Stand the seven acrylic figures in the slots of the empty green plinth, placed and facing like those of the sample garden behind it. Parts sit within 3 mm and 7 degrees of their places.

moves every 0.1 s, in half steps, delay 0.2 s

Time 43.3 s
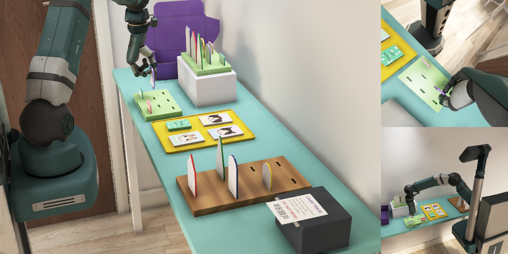C527 R465651647557580519424560476000t515546620i518559608m506544574e432564567

R503524501
R502528499
R500528500
R500522500
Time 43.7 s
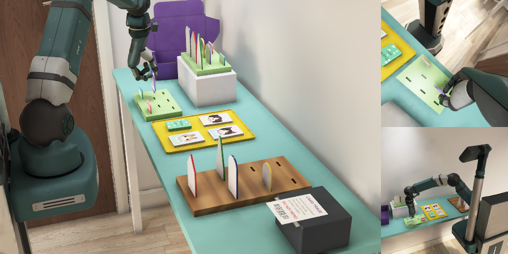C527 R466656647558580518424560477000t515546620i518559608m506544574e433565568

R500516500
R499512498
R500512500
R500512500
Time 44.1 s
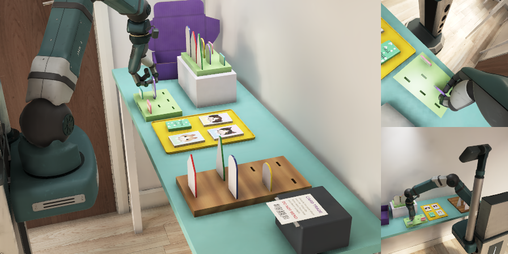C527 R466660647558580518424560477000t515546620i518559608m506544574e433566570

R502512499
R502510499
R500508500
R500504500
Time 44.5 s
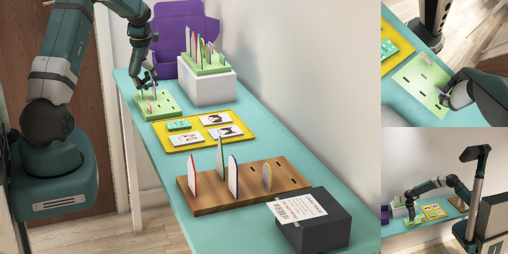C527 R466663647558580518424560477000t515546620i518559608m506544574e433567570

hold
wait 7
Rt502497500i500499500
Rt500497500i500499500
Rt500496500i500501500
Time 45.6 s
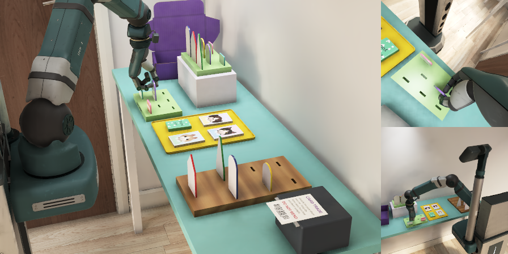C527 R466663647558580518424560477000t515546620i518558608m506544574e433567571

Rt500496501i500501500
Rt500495501
Rt499494502
Rt500495501
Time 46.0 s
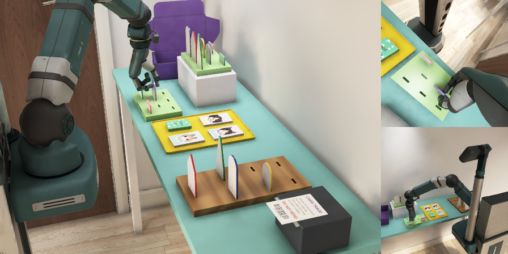C527 R466663647558580518424560477000t516541621i518559607m506544574e433567571

Rt500497501
hold
Rt501499500
hold
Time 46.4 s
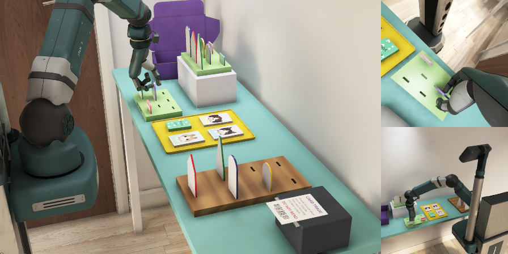C527 R466663647558580518424560477001t516535622i518559607m506544574e433567571

Rt501500500
hold
R497500499
R494500496t501500500
R495492498
R497482499
R499460498
R502440495498502501500
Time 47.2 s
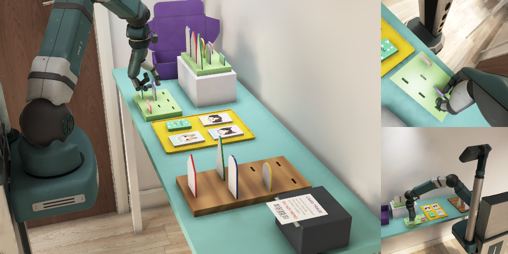C527 R465662647558580518424560477001t517535622i518559607m506544574e433566570

R510430484500512500500
R519434471500522500500
R531452446500538500500t501499501
R543472425500554500500
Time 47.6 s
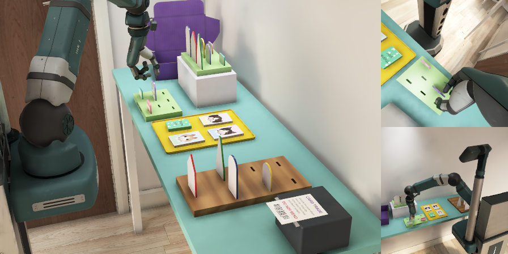C527 R466650644559580515422560481001t517535622i518559607m506544574e432561564

R554488411500564500500
R559496404498568501500
R560500401498570501500
R560500401500572500500
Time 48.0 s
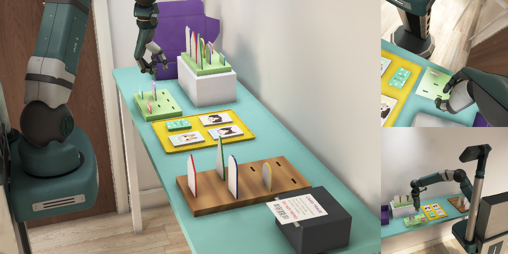C527 R476644626560580490421560514002t518534623i518559607m506544574e435555553

R562500400500572500500
R562500400500570500500
R564500399500570500500
R564498399498570501500
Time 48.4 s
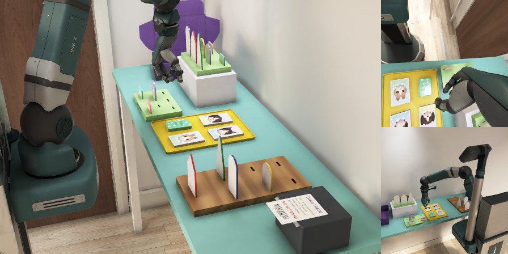C527 R489645604546580461439560552002t518534623i518559607m506544574e438551543

R564498399498570501500
R565500398500570500500
R565500396500570500500
R566498395500570500500
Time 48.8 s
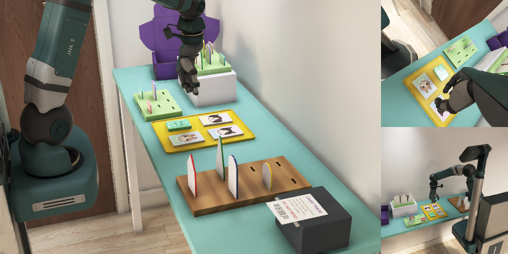C527 R501645581520580443474560575002t518534623i518559607m506544574e441550535

R566500395500570500500
R566500395500570500500
R567500393500570500500
R566500391500570500500
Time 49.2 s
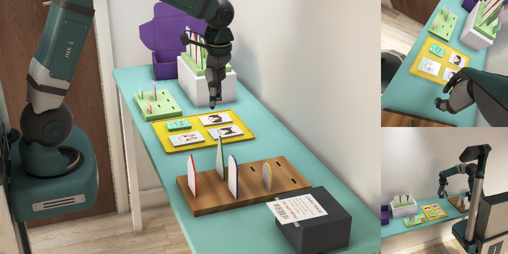C527 R514645558488580441515560578002t518534623i518559607m506544574e447551528

R566498391499570498500
R566500391499568498500
R565506392499568498500
R560514396500566500500
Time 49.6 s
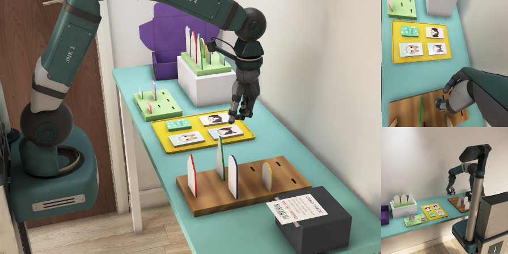C527 R526644535460580455553560559002t518534623i518559607m506544574e455553521

R550526412500554500500
R539534431499540498500
R524530459499526498500
R513520480499512498500
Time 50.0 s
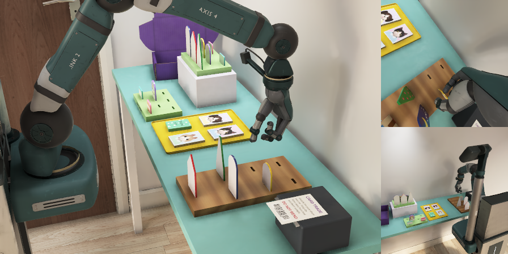C527 R537648515444579477573561530002t518534623i518559607m506544574e464558514

hold
R502502499500500500500
R500500500500500500500
hold
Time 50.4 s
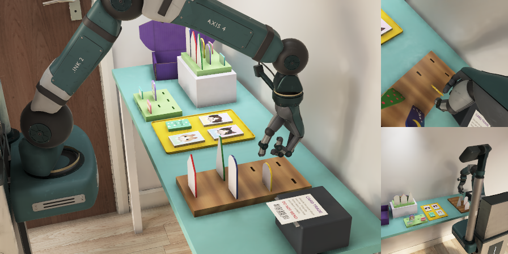C527 R539652511442580482576560524002t518534623i518559607m506544574e466560513

R500502500t499490500i500498501
R500510500t499486493i500498500
R500518500t498484484
hold
R500504500t499497490
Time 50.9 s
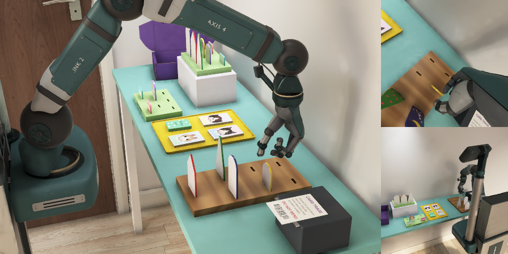C527 R539653511442580482576560524011t518525620i518557608m506544574e467560513

Rt500505496
Rt501512499
Rt501512499
Rt501512500
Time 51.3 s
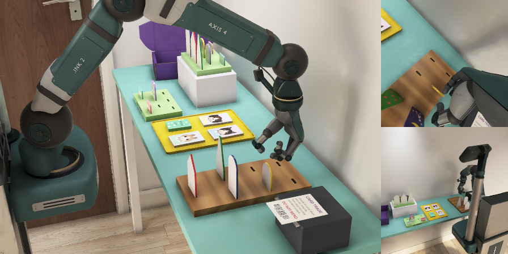C527 R539655511442580482576560524013t517522607i518557608m506544574e467560513

Rt498506503
Rt497508504
Rt496505505
Rt496503505
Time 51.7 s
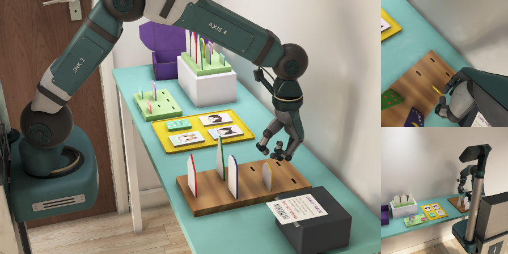C527 R539654511442580482576560524001t517534608i518557608m506544574e467560513

Rt497500506
Rt498498506
Rt499497505
Rt499497504
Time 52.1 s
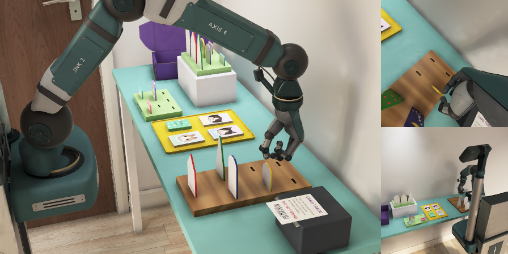C527 R539654511442580482576560524000t512537615i518557608m506544574e467560513

Rt499497503
hold
Rt499498502
hold
Rt499498501
Rt501500500
R500502500t501500500
R501506502
R499516503
R499526503
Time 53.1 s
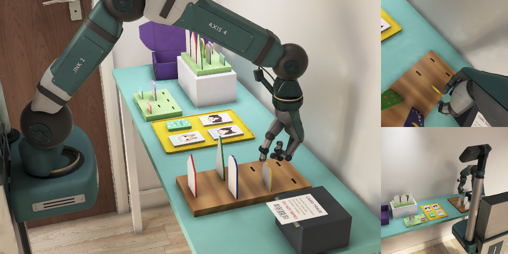C527 R539655511442580482576560524003t511532622i518557608m506544574e467561513

R500530500
R499532498
R497526499
R495516498
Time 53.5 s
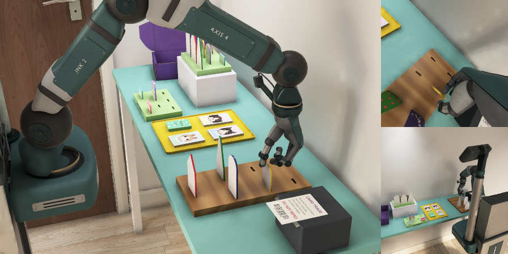C527 R539660511442580482576560524003t511532622i518557608m506544574e469562513

R495508498
R495502498
Rt500499500
hold
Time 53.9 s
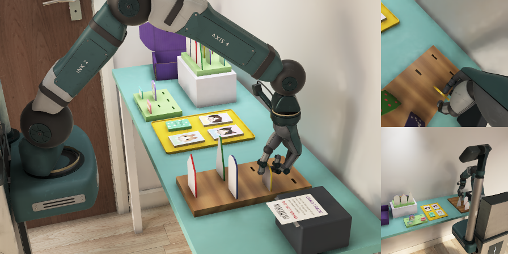C527 R538664511442580482576560524003t511532622i518557608m506544574e469562512

R500500500
hold
Rt500497501
Rt502506500
Rt503510498
Rt503510498
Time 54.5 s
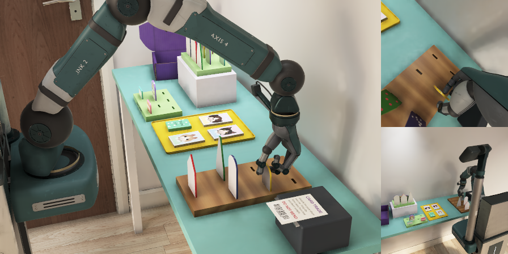C527 R538663511442580482576560524005t511531623i518557608m506544574e469562512

Rt503510498
Rt503509497
Rt503509497
Rt503509497
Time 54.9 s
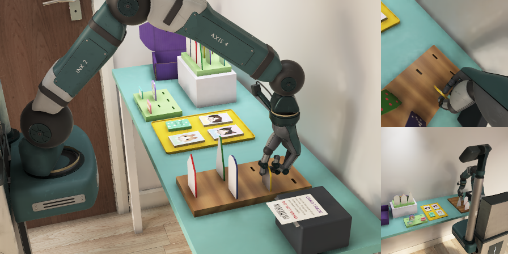C527 R538663511442580482576560524000t515543620i518557608m506544574e469562512

Rt502509497
hold
hold
R500496500t502507497
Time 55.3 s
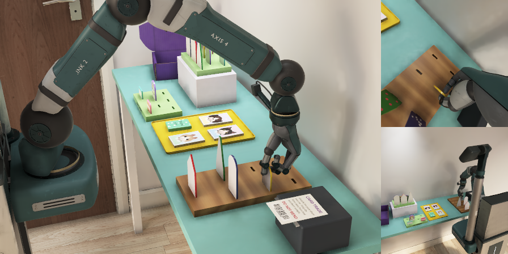C527 R538663511443580482576560524000t515546620i518558608m506544574e469562512

R500486500
R500464500
R497444504500496500500
R491436513500490500500
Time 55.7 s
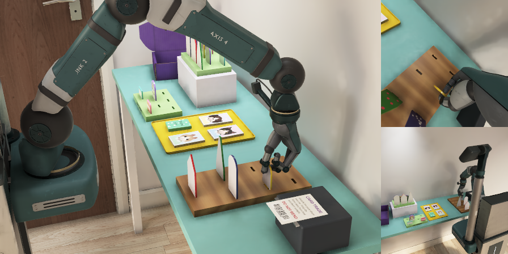C527 R538660511443580482576560524000t515546620i518559608m506544574e468561512

R484436530500480500500
R469454555500462500500
R454474579500444500500
R443490597500432500500
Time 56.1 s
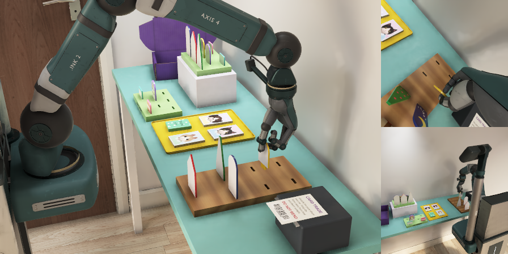C527 R535647517447580473572560536000t515546620i518559608m506544574e461556515

R438496605501424502500
R435500608499422503500
R435502608500422500500
R433502607500422500500
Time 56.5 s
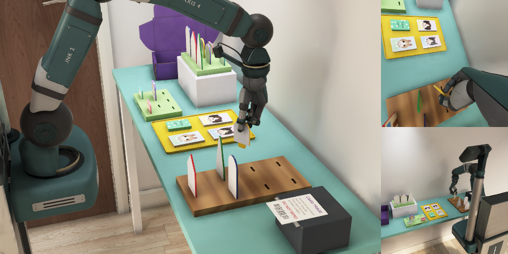C527 R523646538468580449542560568000t515546620i518559608m506544574e451552523

R432500605500422500500
R434500605498422501500
R433500603498422501500
R433502603500422500500
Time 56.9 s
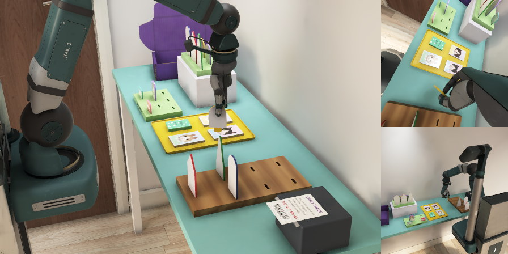C527 R510646561502580440498560580000t515546620i518559608m506544574e443549530

R433502603500420500500
R435502602500420500500
R435502599500422500500
R435500599500422500500
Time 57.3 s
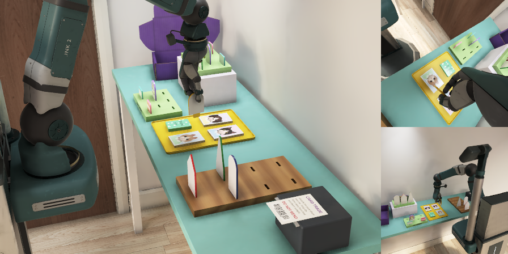C527 R497646583535580451454560565000t515546620i518559608m506544574e438549536

R435500599500420500500
R437502598500420500500
R439502597500422500500
R441502596500424500500
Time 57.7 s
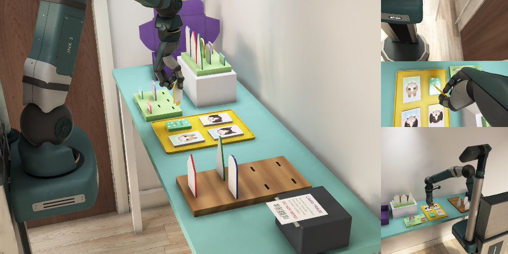C527 R484646605556580479425560528000t515546620i518559608m506544574e434551543

R444500590500426500500
R454500574500438500500
R466500557502452499500
R479500535502470499500
